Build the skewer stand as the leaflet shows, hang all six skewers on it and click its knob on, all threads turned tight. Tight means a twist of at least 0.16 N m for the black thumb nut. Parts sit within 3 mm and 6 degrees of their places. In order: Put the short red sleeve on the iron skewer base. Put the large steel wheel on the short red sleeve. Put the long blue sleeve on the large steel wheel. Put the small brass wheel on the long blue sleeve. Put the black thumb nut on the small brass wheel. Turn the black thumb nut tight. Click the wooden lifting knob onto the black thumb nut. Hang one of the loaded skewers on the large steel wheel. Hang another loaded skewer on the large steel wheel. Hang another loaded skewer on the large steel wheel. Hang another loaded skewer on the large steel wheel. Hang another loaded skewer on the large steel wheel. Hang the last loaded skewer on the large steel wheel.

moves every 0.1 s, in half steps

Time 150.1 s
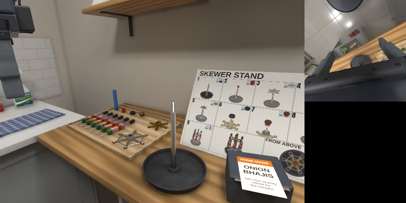C517 R445513321500600500438500578110e383456262

R500500498
B503502502
B511507506
B523513512
B533520519
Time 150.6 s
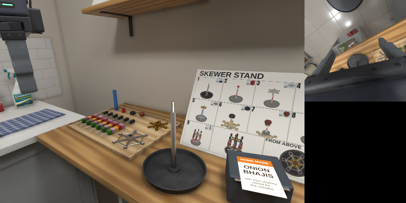C517 R446513327500600501437499577110e385456267

B541525524
B548529527
B552532529
B553533530
B552533530
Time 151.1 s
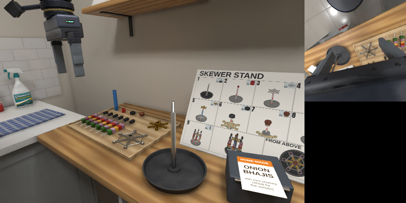C517 R448513368500600500428500569110e394456298

B548530528
B542526525
B535521520
B525515514
B514509508
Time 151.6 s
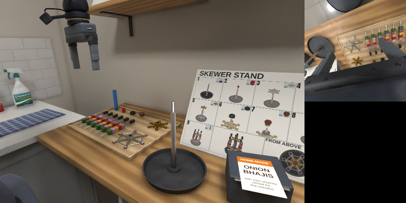C517 R447513394500600500423500564110e398456323

hold
hold
hold
hold
hold
hold
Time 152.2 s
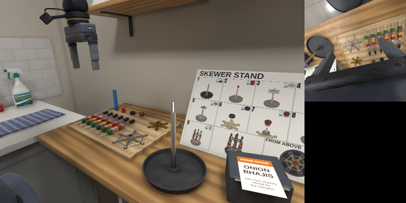C517 R446513395500600500423500564110e398456324

hold
R500490498e500490500
R500474498e500474500
R500460498e500462500
R500452500e500458500
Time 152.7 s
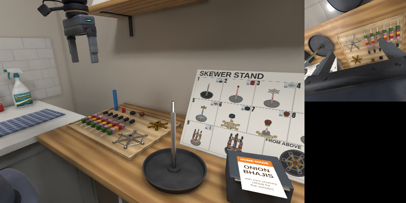C517 R446507395500600500423500564110e398451324

R500450500e500458500
R500458498e500458500
R502472498e500462500
hold
hold
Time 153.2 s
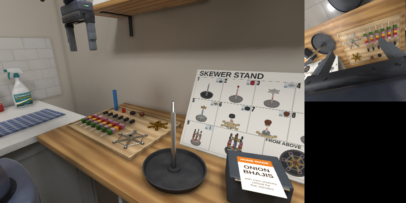C517 R446499395500600500423500564110e398442324

hold
hold
hold
R501504510502500498500
R503512525504502497500
R508524543507504493500
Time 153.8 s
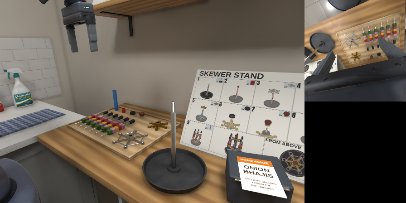C517 R446500397501600502423500564110e399442325

R510536560509506491500
R510550574511506489500
R511558582514506488500
R513562584516506486500
R511562582516506486500
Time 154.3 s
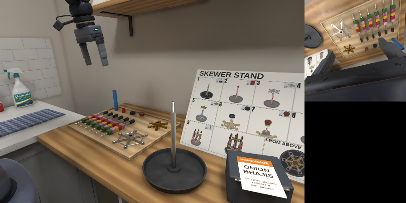C517 R449512415510599510427500568110e404443336

R511564582516508486500
R511564582514508486460
R511564582514506486460
R512564580516506486460
R514564578516506486460
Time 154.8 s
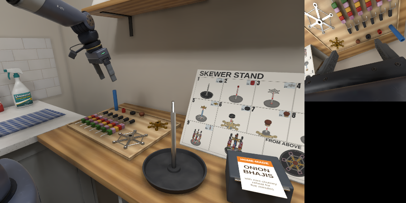C517 R452532440525594523432500573087e409447352

R514564578514508486460
R512564580514508484461
R512564580514506484500
R512564578514506484500
R512566578514506484500
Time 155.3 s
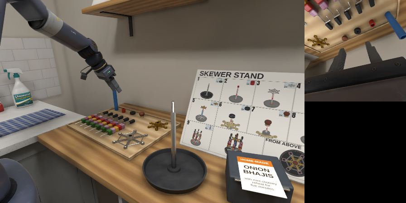C517 R455550462540586531437501578045e412457372

R510566576512506483500
R510566574512506485500
R509558568512506485500
R509552556512506487500
R505536539509504491500
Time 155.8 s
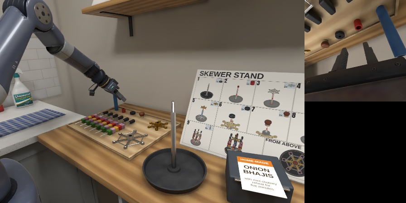C517 R457568481552577537442500581039e412473391

R505524523505502495500
R503508508503500496500
hold
hold
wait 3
R501498496
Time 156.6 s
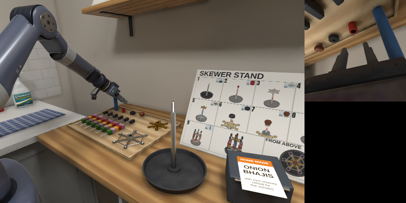C517 R457571485555574538443500582039e412477395

R501496494
hold
hold
hold
R500504498
R498514500
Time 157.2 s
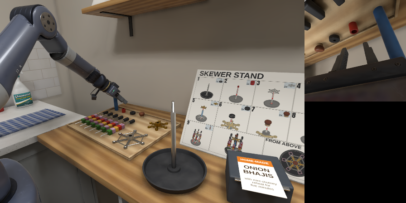C517 R457572484555574538443500582039e412477394

R497524504
R495532505
R497532504
R498532500
R500528498
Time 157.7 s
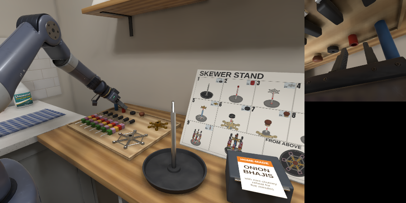C517 R456580486555574538443500582039e412482398

R501526496
R501518496
R501510496
R500504498
hold
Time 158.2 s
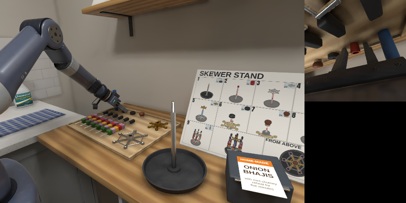C517 R456585486555574538443500582039e413485400

hold
R501496496502500500473
hold
hold
hold
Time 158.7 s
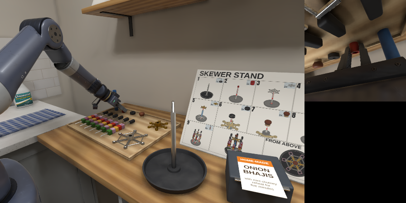C517 R456585486555574539443500582020e413484400

hold
hold
hold
R500498498500500500490
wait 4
R501492496
R501482496500502500500
R503466490500504500500
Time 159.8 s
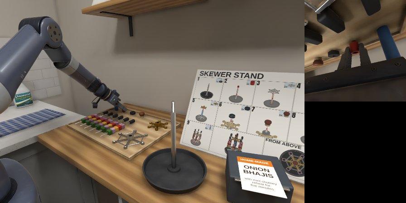C517 R456583486555574538443500582020e413484400

R509452481500506500500
R520442458500514500500
R528440439500522500500
R536442422500528500500
R542448411500532500500
